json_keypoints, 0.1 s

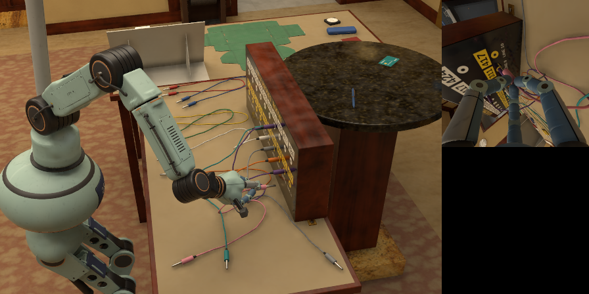R 521 -291 119, 71 45 -54, -70 46 -54, 6, tips 0 -16 147, 8 1 145, -9 2 145. Base. Camera 280 -1403 1085, 11 80 -58, 98 -17 -4
{"arm": {"points": [435.7, -345.0, 183.4, 530.1, -296.6, 125.8, 511.6, -284.5, 111.7], "thumb": [0.0, -16.3, 146.9], "index": [8.1, 1.5, 144.7], "middle": [-8.6, 1.7, 144.8]}, "base": [0.0, 0.0, 0.000]}

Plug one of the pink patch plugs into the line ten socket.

{"arm": {"points": [461.8, -336.0, 167.1, 555.5, -285.8, 110.4, 541.7, -276.2, 99.6], "thumb": [0.0, -16.0, 146.1], "index": [-4.6, 0.1, 138.2], "middle": [4.7, 0.2, 138.3]}}
